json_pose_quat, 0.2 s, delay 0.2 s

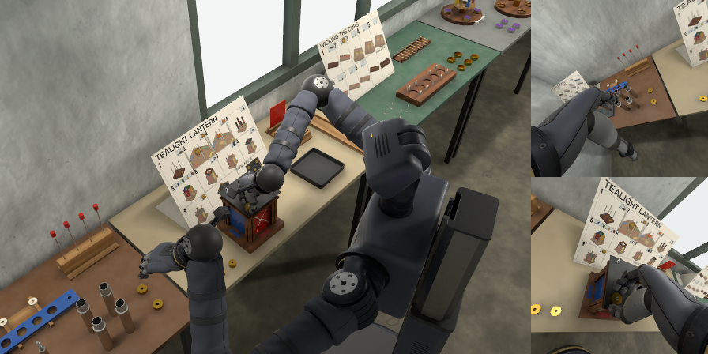R 465 -46 189, 0 1 -100, 81 -59 0, 27, tips 16 26 125, 24 68 125, 6 68 126, -10 40 65, -22 40 59. L 443 344 347, 0 0 -100, -100 0 0, 96, tips 15 12 123, 21 -106 124, 4 -106 125, -13 -107 122, -28 -104 102. Base. Camera -26 826 1287, 32 -64 -70, -90 -45 0
{"right": {"position": [0.465, -0.046, 0.189], "rotation": [0.004, -0.891, -0.454, -0.004], "gripper": 0.027, "thumb": [0.016, 0.026, 0.125], "index": [0.024, 0.068, 0.125], "middle": [0.006, 0.068, 0.126], "ring": [-0.010, 0.040, 0.065], "little": [-0.022, 0.040, 0.059]}, "left": {"position": [0.443, 0.344, 0.347], "rotation": [0.000, 0.708, -0.707, 0.000], "gripper": 0.096, "thumb": [0.015, 0.012, 0.123], "index": [0.021, -0.106, 0.124], "middle": [0.004, -0.106, 0.125], "ring": [-0.013, -0.107, 0.122], "little": [-0.028, -0.104, 0.102]}, "base": [0.000, 0.000, 0.000]}

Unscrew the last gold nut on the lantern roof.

{"right": {"position": [0.463, -0.045, 0.188], "rotation": [0.003, -0.997, -0.082, 0.000], "index": [0.024, 0.067, 0.125], "little": [-0.021, 0.039, 0.060]}, "left": {"position": [0.443, 0.343, 0.347]}}
